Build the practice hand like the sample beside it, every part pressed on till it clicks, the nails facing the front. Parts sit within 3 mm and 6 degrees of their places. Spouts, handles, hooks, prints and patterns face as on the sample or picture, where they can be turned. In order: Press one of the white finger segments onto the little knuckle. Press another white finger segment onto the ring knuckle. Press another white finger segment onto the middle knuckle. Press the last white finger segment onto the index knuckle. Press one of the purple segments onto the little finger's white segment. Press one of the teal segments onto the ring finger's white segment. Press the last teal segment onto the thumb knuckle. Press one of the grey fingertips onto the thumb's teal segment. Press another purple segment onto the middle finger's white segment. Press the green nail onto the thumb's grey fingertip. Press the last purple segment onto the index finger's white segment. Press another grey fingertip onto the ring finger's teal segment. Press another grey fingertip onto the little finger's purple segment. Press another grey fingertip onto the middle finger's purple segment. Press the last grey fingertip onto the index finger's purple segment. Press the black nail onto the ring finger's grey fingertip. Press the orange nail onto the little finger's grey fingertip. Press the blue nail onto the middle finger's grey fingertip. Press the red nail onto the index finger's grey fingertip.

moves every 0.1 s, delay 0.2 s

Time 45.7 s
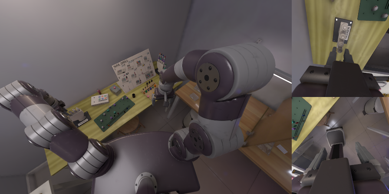C557 R523642332500600500599500514094e538533287 L354676332500600500562500422026e395571300

L543507503
L554514504
L560517504
L563519504
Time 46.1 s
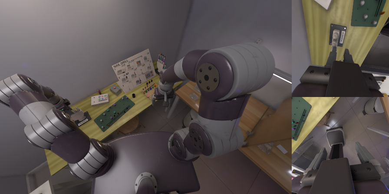C557 R523642332500600500599500514094e537533287 L369677333500600500562501422026e403566303

L564520504
L564520504
L563519504
L560520504
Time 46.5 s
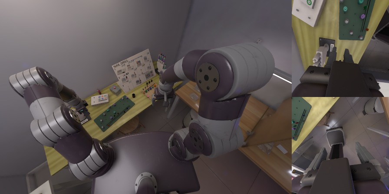C557 R523642332500600500599500514094e537533287 L395685335499600500562501422026e415566310

L553521504
L541525503
Re500501500 L527528502e514523520
L514529500e505525517
